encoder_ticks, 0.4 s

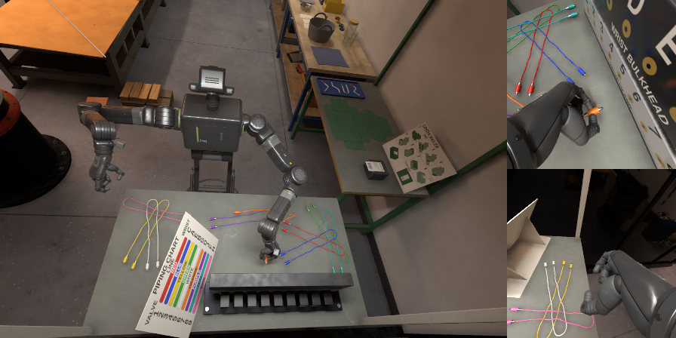R joints 143 93 -111 129 80 -84 73, 370 -366 1169, 17 31 -94, 87 -50 -1, 25, tips 16 19 106, 16 74 108, 6 44 74, -10 40 66, -21 39 60. L joints 67 41 -70 79 52 -85 139, 595 290 906, 36 -39 -85, 5 -90 43, 2, tips 18 -34 106, 19 -57 109, 6 -45 62, -10 -43 56, -22 -42 51. Torso joints 338. Base. Camera 862 49 2057, -56 14 -81, 3 99 15
3670,3103,783,3521,2962,1092,2883,25,16,19,106,16,74,108,6,44,74,-10,40,66,-21,39,60,2805,2515,1256,2942,2636,1080,3626,2,18,-34,106,19,-57,109,6,-45,62,-10,-43,56,-22,-42,51,338,0,0,2048

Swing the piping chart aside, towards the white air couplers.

3670,3103,783,3521,2962,1092,2883,25,17,19,106,16,74,107,6,44,74,-10,40,66,-22,39,59,2806,2517,1256,2946,2636,1078,3626,0,19,-41,103,20,-48,104,6,-46,63,-10,-43,55,-22,-42,51,338,0,0,2048
